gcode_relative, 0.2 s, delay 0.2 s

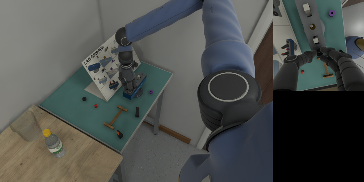R 322 -773 119, -1 0 -100, -62 79 1, 8, tips 0 -16 176, 15 14 177, -15 16 178. Base. Camera 313 60 1071, -4 -65 -76, -100 5 0

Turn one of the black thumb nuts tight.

G91 G1 X-0.6 Y-0.3 Z0.3 A-0.1 B0.0 C-20.4 S0.0
